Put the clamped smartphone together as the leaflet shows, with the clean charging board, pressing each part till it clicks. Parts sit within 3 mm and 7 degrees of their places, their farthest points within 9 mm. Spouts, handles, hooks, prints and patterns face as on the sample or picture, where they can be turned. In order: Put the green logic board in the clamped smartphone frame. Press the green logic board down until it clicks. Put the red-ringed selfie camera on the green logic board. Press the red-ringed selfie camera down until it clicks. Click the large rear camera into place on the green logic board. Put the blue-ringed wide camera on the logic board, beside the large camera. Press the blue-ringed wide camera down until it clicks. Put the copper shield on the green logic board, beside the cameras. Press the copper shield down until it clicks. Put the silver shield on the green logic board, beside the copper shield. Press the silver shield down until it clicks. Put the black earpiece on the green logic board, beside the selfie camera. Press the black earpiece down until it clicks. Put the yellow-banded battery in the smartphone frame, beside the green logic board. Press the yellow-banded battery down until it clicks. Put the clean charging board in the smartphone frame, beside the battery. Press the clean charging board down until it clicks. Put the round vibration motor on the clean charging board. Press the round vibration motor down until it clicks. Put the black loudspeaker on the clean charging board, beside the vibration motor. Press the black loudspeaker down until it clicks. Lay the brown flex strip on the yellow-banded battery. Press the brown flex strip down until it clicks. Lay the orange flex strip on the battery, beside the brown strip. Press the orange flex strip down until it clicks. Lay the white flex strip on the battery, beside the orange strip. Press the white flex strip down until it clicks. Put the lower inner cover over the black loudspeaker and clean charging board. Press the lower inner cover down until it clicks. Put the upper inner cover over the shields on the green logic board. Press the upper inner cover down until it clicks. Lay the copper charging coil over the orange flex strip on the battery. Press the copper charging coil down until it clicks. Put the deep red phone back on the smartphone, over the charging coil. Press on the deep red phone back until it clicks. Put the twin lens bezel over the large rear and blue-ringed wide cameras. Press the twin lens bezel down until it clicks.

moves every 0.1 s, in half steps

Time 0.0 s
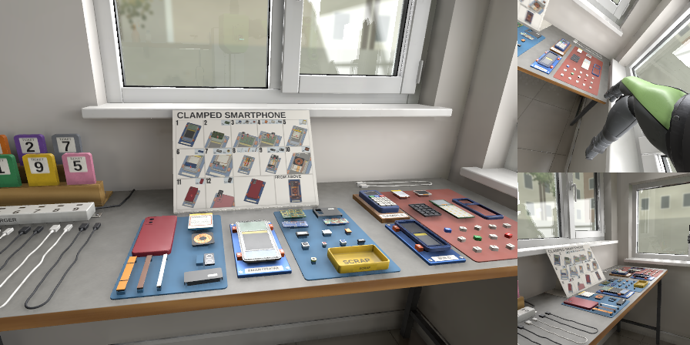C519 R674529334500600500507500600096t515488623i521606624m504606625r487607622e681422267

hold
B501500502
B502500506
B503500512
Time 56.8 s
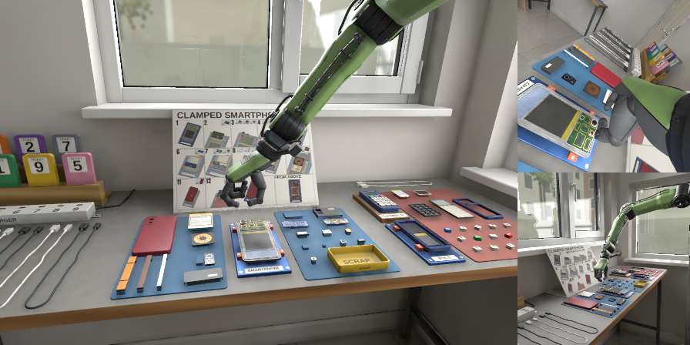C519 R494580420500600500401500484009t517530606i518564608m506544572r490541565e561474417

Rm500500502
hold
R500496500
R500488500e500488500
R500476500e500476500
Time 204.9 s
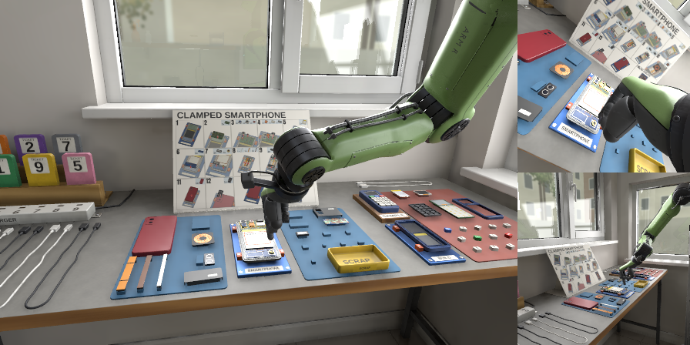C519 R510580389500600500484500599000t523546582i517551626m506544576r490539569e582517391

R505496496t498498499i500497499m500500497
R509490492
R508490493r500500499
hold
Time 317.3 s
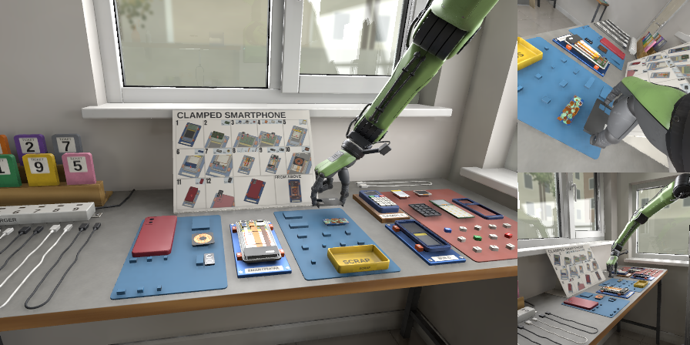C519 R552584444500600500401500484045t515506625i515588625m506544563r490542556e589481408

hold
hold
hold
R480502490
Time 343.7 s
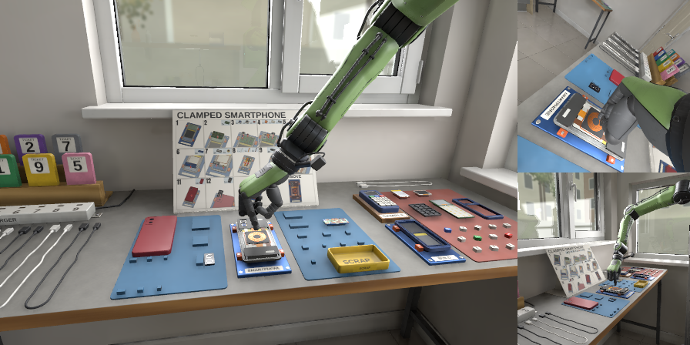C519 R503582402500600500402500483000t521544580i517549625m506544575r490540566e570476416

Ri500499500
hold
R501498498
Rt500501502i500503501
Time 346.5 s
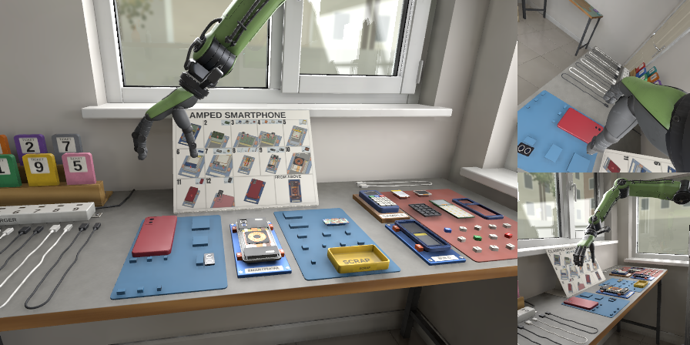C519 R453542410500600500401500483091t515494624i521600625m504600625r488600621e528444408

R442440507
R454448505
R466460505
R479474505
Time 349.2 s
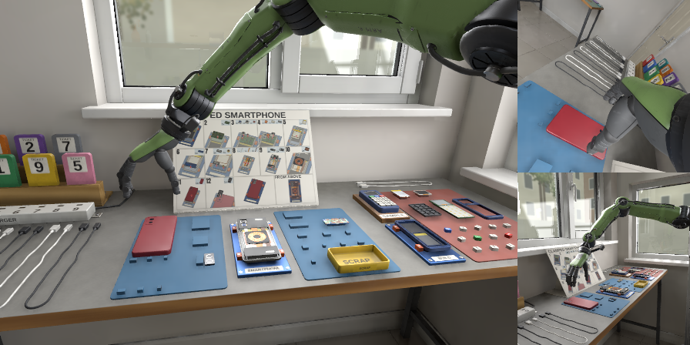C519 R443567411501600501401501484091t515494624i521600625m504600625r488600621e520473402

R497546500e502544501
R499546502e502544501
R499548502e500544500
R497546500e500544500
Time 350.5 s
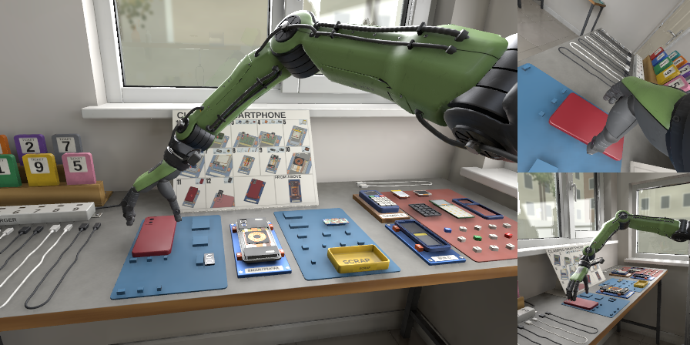C519 R443584411500600500401500483091t515494624i521600625m504600625r488600621e521490402

R503502500
hold
hold
hold
R500510500e500510500
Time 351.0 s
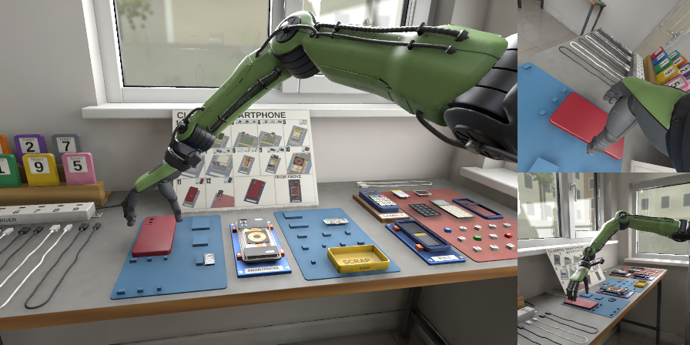C519 R443584411500600500401500483091t515494624i521600625m504600625r488600621e521490402

R500526500e500526500
R498538499e500538500
R498538499e500538500
R498524499e500526500
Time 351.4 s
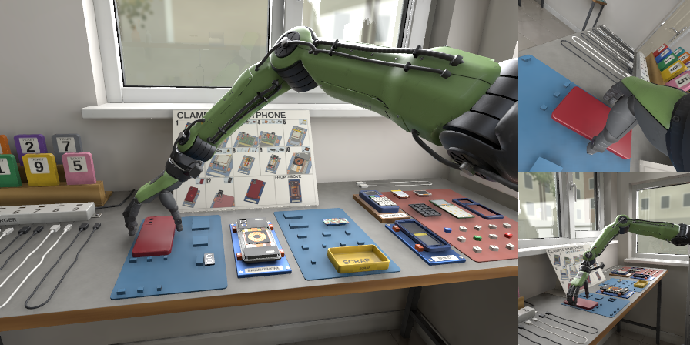C519 R443591411500600500401500483091t515494624i521600625m504600625r488600621e521497402

R500508500
hold
hold
hold
Rt500503500i500497500m500498500r500497500
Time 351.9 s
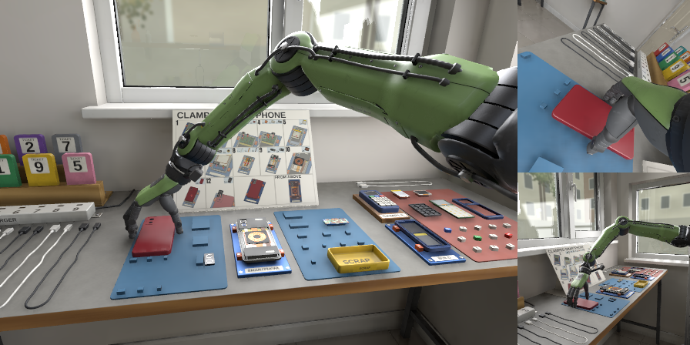C519 R443592411500600500401500483091t515494624i521600625m504600625r488600621e521498402

Rt500511500i500488500m500489500r500489500
Rt500504501i500497501m500499500r500494500
Rt500501500i500499500m500499500r500499500
Rm500499500r500496500
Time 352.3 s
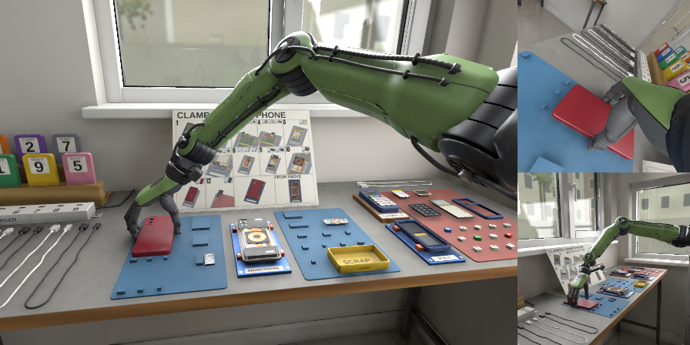C519 R443592411500600500401500483081t515499625i521594626m504596625r488593621e521498402

Rt500506500i500496500m500496500
Rt500512501i500493501m500495500
Rt500516501i500492501m500496500
Rr500497500
Ri500492500m500496500
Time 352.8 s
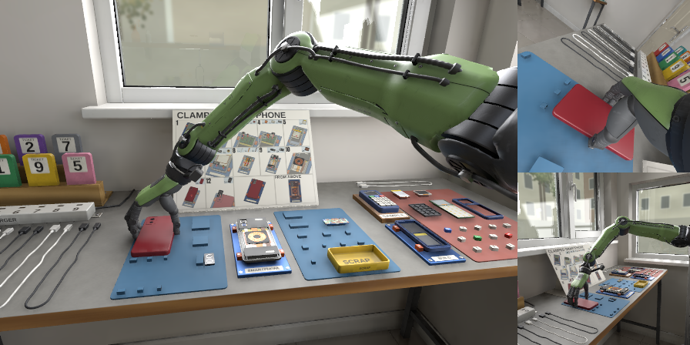C519 R443592411500600500401500483076t516501625i521592626m504592625r487591621e521498402

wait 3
R500498500
R500492500e502494501
R500482500e502484501
R501472498e502472501
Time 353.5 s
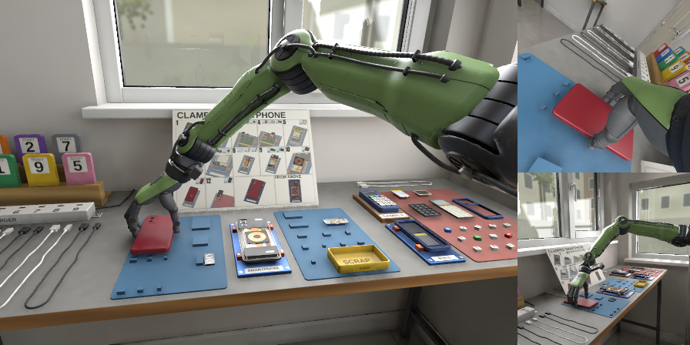C519 R443591411500600500401500483075t516501625i521592625m504592625r487591621e521497402

R501464498e502464501
R501456498e502460501
R500448500e503456502
R500442500e503454502
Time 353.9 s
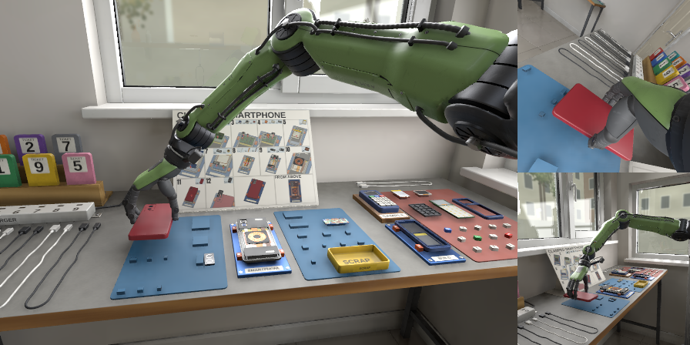C519 R443581411500600500401500483075t516501625i521592625m504592625r487591621e521488402

R501446498e503454502
R504452498e502456501
R504454498503502500500t499514500m500497500e502456501
R503452500e502456501
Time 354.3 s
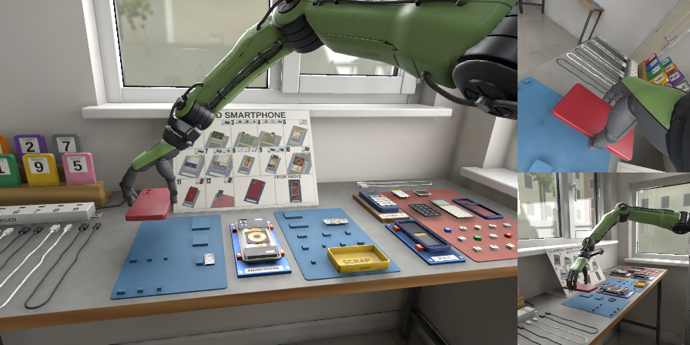C519 R443570411500600499401500483075t516501625i521592625m504592625r487591621e522478403

R503452500e500456500
R503454500e500456500
R502454497e500456500
R502450497e500454500
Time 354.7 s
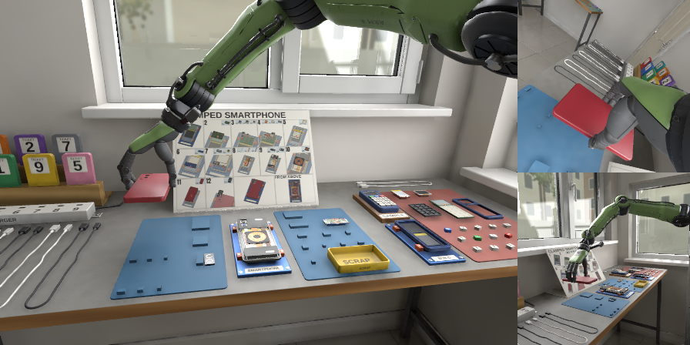C519 R443560411500600499401499483076t515501625i521592625m504592626r487591621e522468403

R501450498e500456500
R503452500e500456500
R504452498e500456500
R504452498e502456501
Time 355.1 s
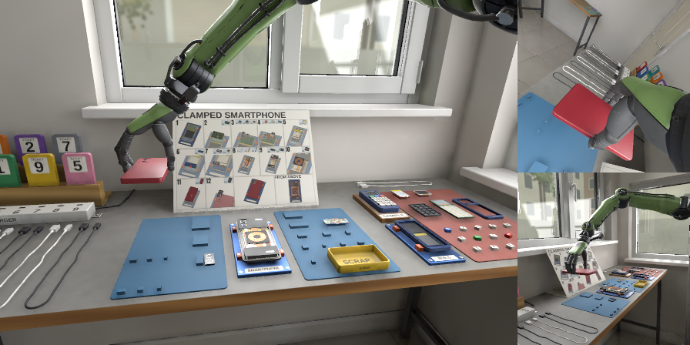C519 R443552411500600499401499483076t515501625i521592625m504592626r487591621e522458403

R503452500e500456500
R503452500e500456500
R501452498e500456500
R502452497e500456500
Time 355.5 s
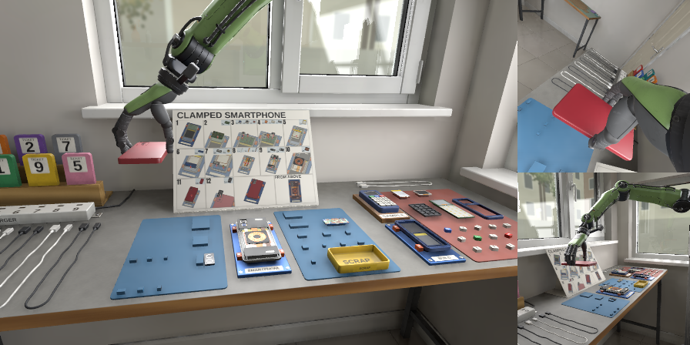C519 R443540411500600499401499483076t515501625i521592625m504592626r487591621e522448403

R504456498e500456500
R503464500e498458499
R503474500e498468499
R501484498e498482499
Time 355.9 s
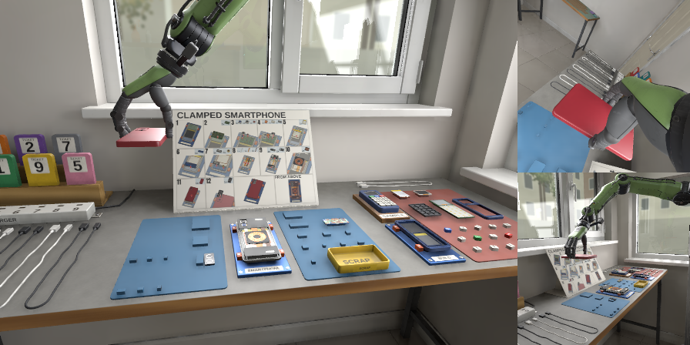C519 R443533411500600500401500484076t515501625i521592625m504592626r487591621e521439402

Re500496500
hold
hold
hold
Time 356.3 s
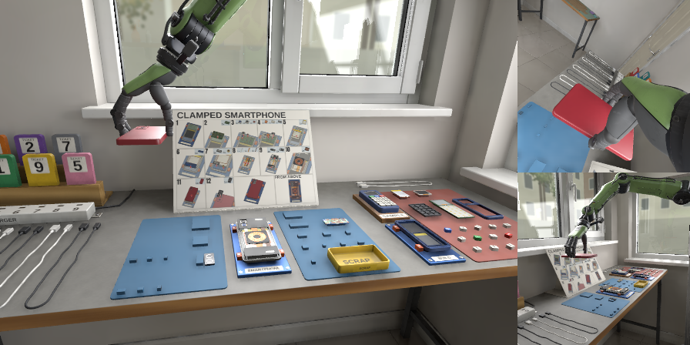C519 R443532411500600500401500484076t515501625i521592625m504592626r487591621e521439403

R498498499
R503502500
R515518496
R532536494
R549552494500498500500
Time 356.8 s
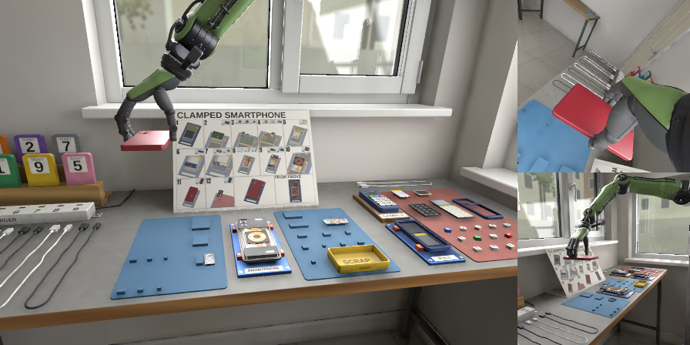C519 R446536411500600500401500484076t515501625i521592625m504592626r487591621e523440404

R562562494
R566564492
R567564490
R568562488
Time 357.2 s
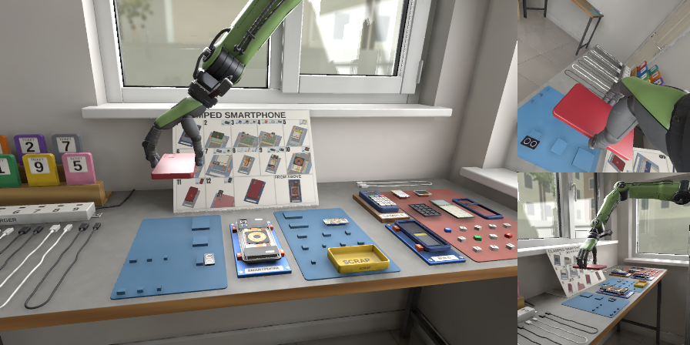C519 R460550409500600500401500483076t515501625i521592625m504592626r487591621e532448410

R570560490500498500500
R572558491
R572556491
R573556489
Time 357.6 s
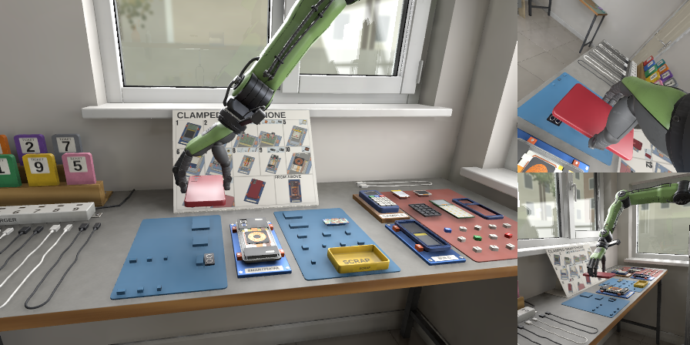C519 R474561407500600500402500482076t515501625i521592625m504592626r487591621e545458415

R574554490500498500500
R574554490
R573552489
R567550490
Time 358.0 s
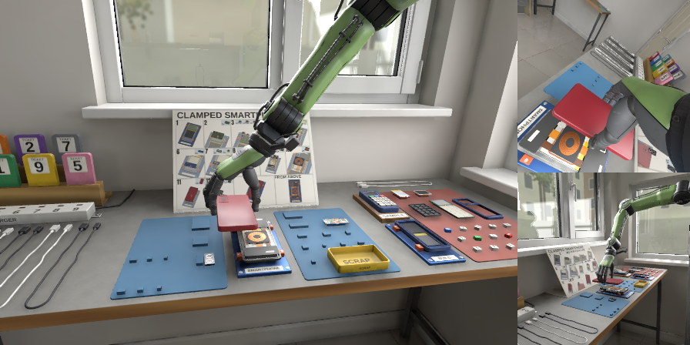C519 R490573405499600500402499481076t515501625i521592625m504592626r487591621e560469417

R558542493
R545532493
R529520494
R514510498
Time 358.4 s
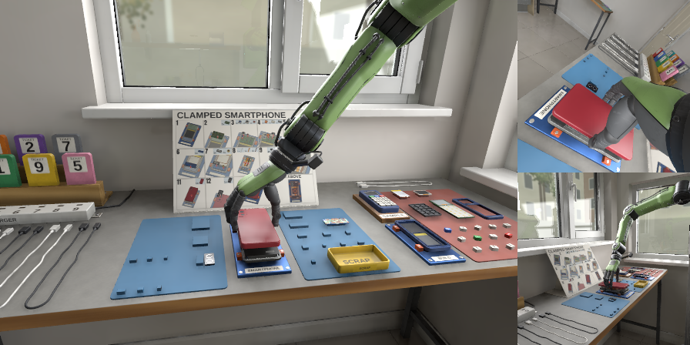C519 R502582404499600500402499481076t515501625i521592625m504592626r487591621e569476416

hold
hold
hold
hold
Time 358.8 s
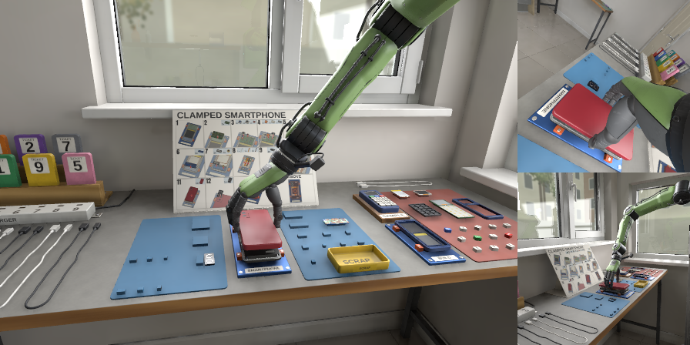C519 R502582404499600500402500481076t515501625i521592625m504592626r487591621e570476416

R500502500
R500512500e497510500
R498524499e497522500
R498528499e497528500
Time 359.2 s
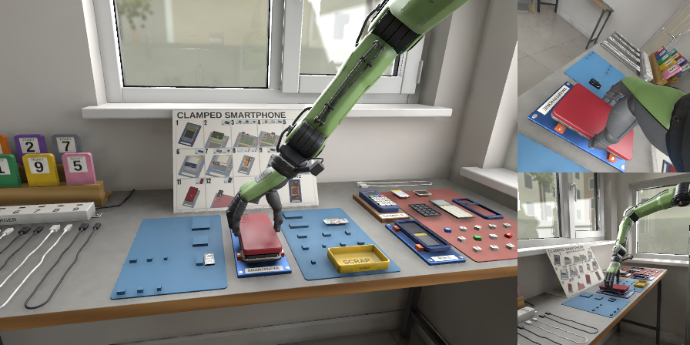C519 R502586404500600500402500481076t515501625i521592625m504592626r487591621e570479416

R498520499500498500500e497520500
hold
hold
hold
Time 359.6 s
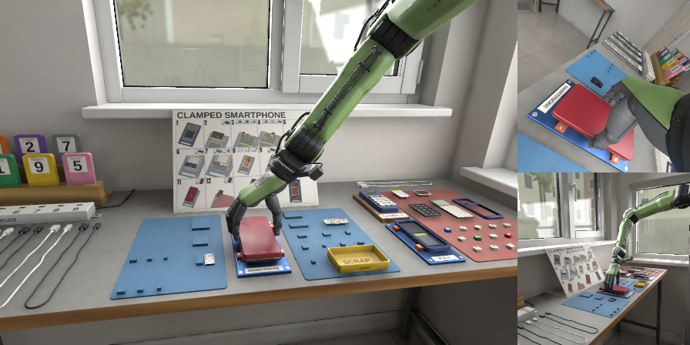C519 R502587404500600500402500480076t515501625i521592625m504592625r487591621e569481416

hold
Rt500511501i499494501m500498500r501497500
Rt500504500i500498500m500499500r500499500
Rt500499500i500501500m500501500r500501500
Rt500498500i500502500m500502500r500502500
Rt500497500i500503500m500504500r500504500
Rt500496500i500504500m500505500r500505500
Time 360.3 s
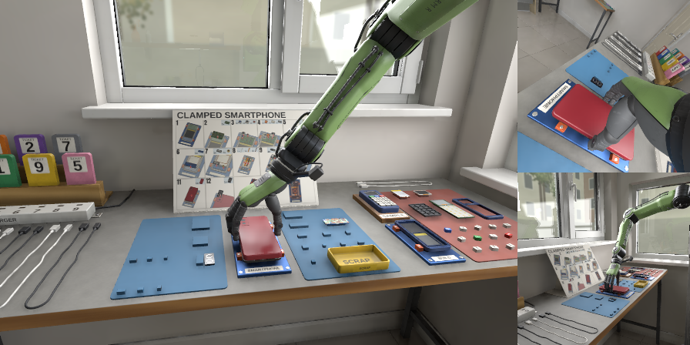C519 R502587404500600500402500480081t515498625i521594626m504594626r488593621e569481416

Ri500505500m500505500r500507500
Rt500498500
hold
hold
hold
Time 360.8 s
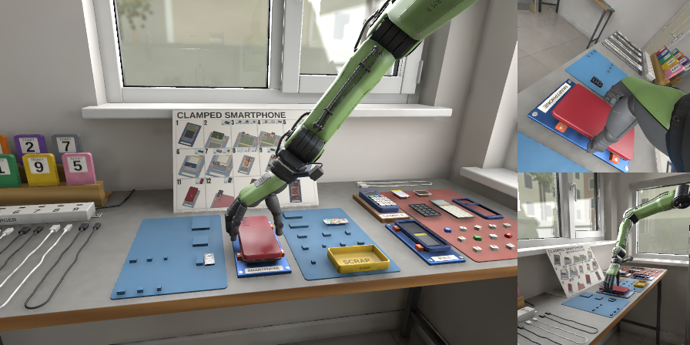C519 R502587404500600500402500480089t515495624i521599626m504599626r487600621e569481416

R500490500e500492500
R500476500e500476500
R500462500e500464500
R501460498e503462500
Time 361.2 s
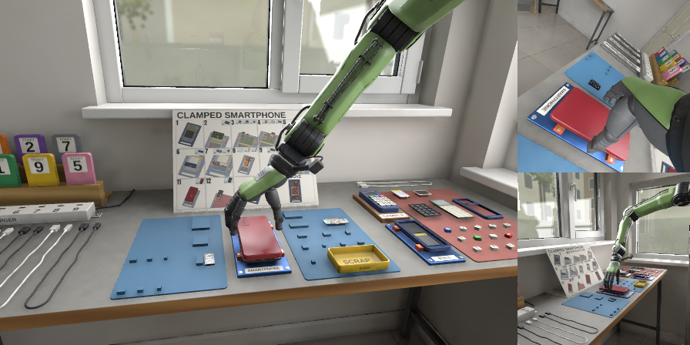C519 R502583404500600500402500480089t515495624i521599626m504599626r487600621e569477416

R503470500e503472500
hold
hold
hold
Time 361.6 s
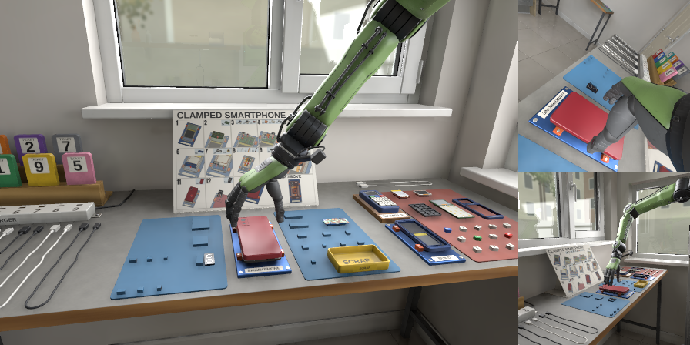C519 R503579404500600500402500480089t515495624i521599626m504599626r488600621e570473416

hold
hold
Ri500501500
Rt519510502i501508497m500505500r500501500
Rt548538494i503521491m500515498r499509498
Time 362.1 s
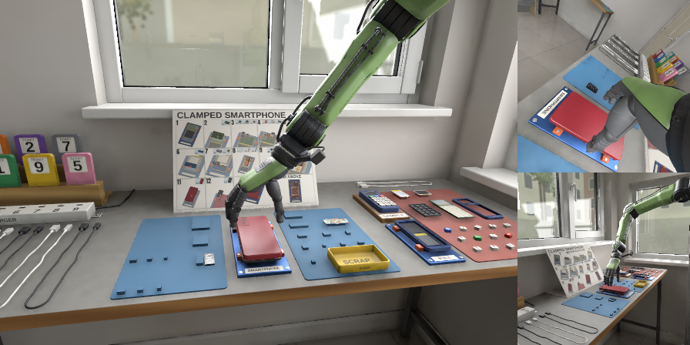C519 R503579404500600500402500480090t520497625i521602625m504600626r487600621e569473416

Rt557566476i504532482m500539488r498519495
Rt533582458i505534475m500545479r496537482
Rt492574456m500530483r496530483
Rm501515488r497520485
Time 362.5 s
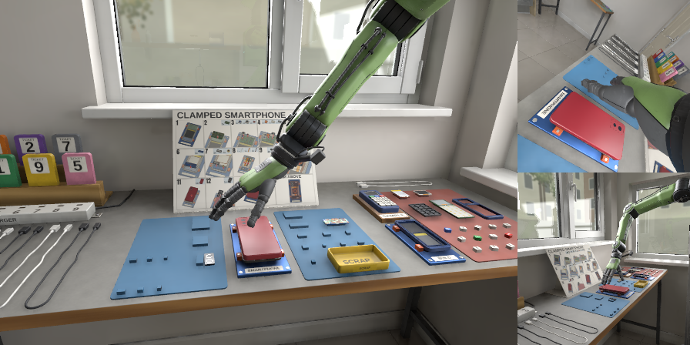C519 R502579404500600500402500480044t575585585i526640600m504647608r484636606e569473416

Rt483518490i500502498
Rt495500502i496488512m500493506r500501499
Rt497485510i490458528m499452523r501471517
Rt489472512i491426527m500408504r504422513
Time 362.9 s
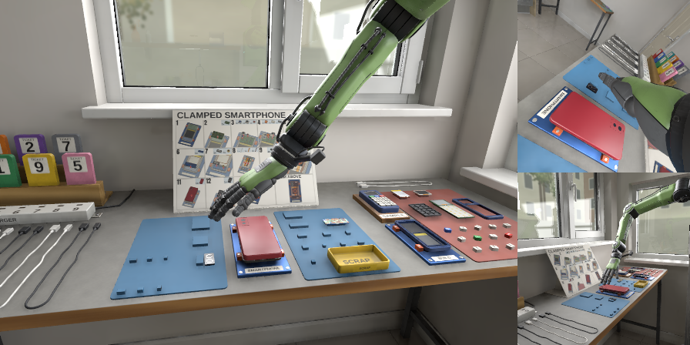C519 R502579404500600500402500480020t560596581i522627613m504635616r483634607e569473416

Rt475462507i496426514m502408464r507405474
Rt465458494i500447499m502446453r506435448
Rt470459494i501475496r503477460
Rt472459492i500487497
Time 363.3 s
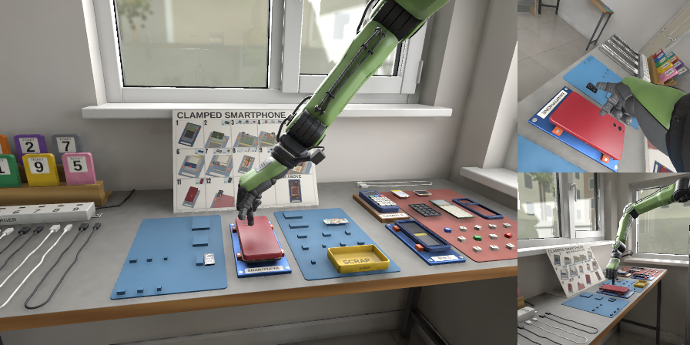C519 R502579404500600500402500480000t552587591i515559627m506544580r490540572e569473416

Rt474460491i500492498m500499498r500500494
Rt473458490i499492498m500499498
R498510499t473458490m500499498e500512500
R498526499t475459490i498492498m500500498e500528500
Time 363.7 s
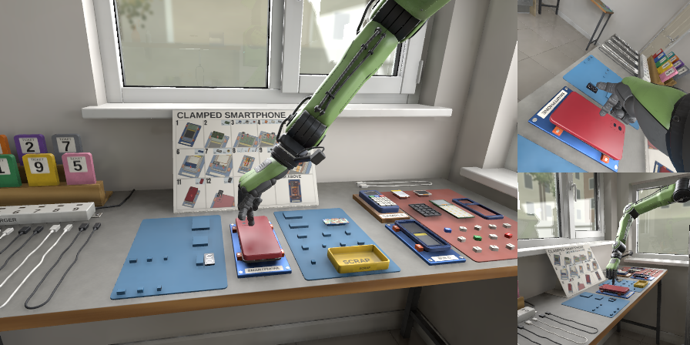C519 R502579404500600500402500480000t552587590i515559627m506543577r490540566e569474416

R500538500t476459491m500500498e500538500
R500536500t475457489i497492498e500536500
R500522500m500500499e500522500
R507514500t491468494i497498499m500501499e503510500
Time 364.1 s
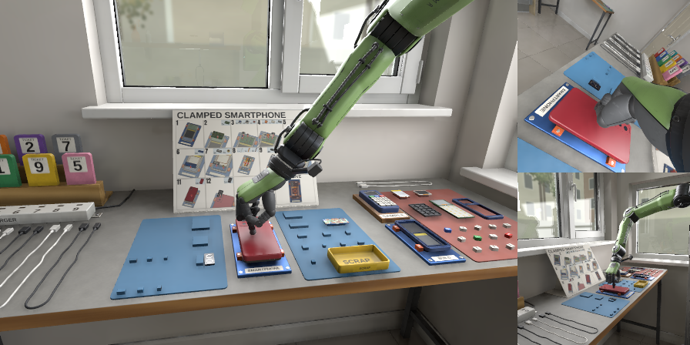C519 R501585404499600500402499480000t533562583i517550625m506543575r490540566e568480416

Rt495490499i496499499
Rt498498499i497500499
Rt499498499
Rt499499499i497500500
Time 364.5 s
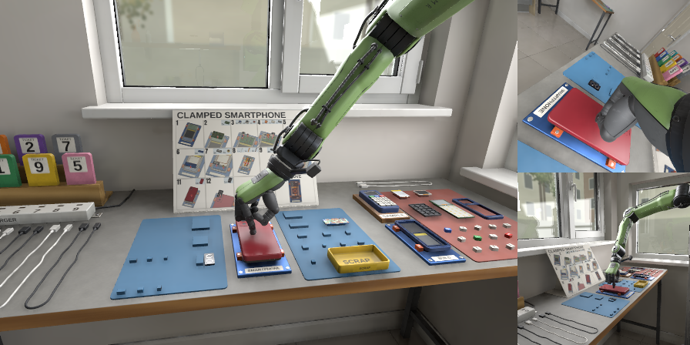C519 R501585404499600500402499480000t527544580i517547624m506544574r490540566e568480416

R514506501
R514494501t499500499e508488499
R513480500t498500499i498499499e508474499
R506470499e503468500
